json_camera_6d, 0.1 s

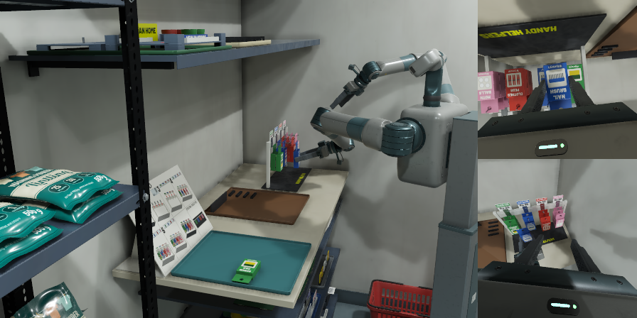R 506 -278 2411, -50 57 66, 69 -20 70, 72. L 310 -7 2440, -89 28 37, -28 30 -91, 57. Base. Camera 788, -2 -96 -26
{"right": {"position": [0.506, -0.278, 2.411], "rotation": [-0.525, -0.800, 0.289, 0.689, -0.200, 0.697], "gripper": 0.072}, "left": {"position": [0.310, -0.007, 2.440], "rotation": [0.366, 0.913, 0.182, -0.285, 0.296, -0.912], "gripper": 0.057}, "base": [0.000, 0.000, 0.000]}

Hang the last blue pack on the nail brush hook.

{"right": {"position": [0.506, -0.278, 2.411], "rotation": [-0.526, -0.801, 0.288, 0.688, -0.201, 0.697], "gripper": 0.072}, "left": {"position": [0.313, -0.020, 2.476], "rotation": [0.336, 0.931, 0.146, -0.315, 0.257, -0.914], "gripper": 0.055}, "base": [0.000, 0.000, 0.000]}
